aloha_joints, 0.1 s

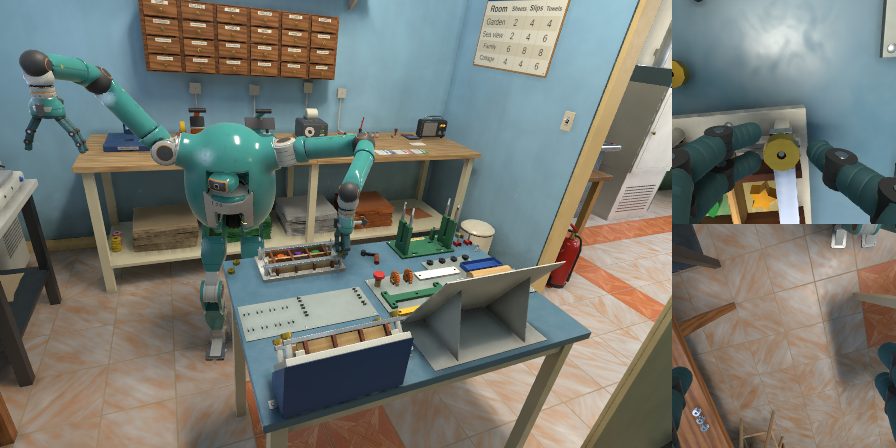R joints 29 144 -8 78 -38 100 85, 373 -481 407, 0 0 -100, 0 100 0, 126, tips 0 -75 146, 12 74 147, -12 74 147. L joints 111 98 -102 105 -79 70 31, 456 424 76, 1 0 -100, 100 7 1, 31, tips 0 25 146, 12 -24 146, -12 -24 147. Torso joints 420. Base. Camera 1650 128 805, -87 19 -45, 17 98 9
[1.936, 1.704, -1.786, 1.829, -1.372, 1.220, 0.542, 0.25, 0.000, 0.025, 0.146, 0.012, -0.024, 0.146, -0.012, -0.024, 0.147, 0.503, 2.514, -0.136, 1.368, -0.666, 1.753, 1.482, 1.00, 0.000, -0.075, 0.146, 0.012, 0.074, 0.147, -0.012, 0.074, 0.147, 0.420, 0.000, 0.000, 0.000]

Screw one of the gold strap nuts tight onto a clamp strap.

[1.923, 1.707, -1.770, 1.837, -1.380, 1.224, 1.056, 0.25, 0.000, 0.025, 0.146, 0.012, -0.024, 0.146, -0.012, -0.023, 0.147, 0.503, 2.514, -0.136, 1.368, -0.666, 1.753, 1.482, 1.00, 0.000, -0.075, 0.146, 0.012, 0.074, 0.147, -0.012, 0.074, 0.147, 0.420, 0.000, 0.000, 0.000]
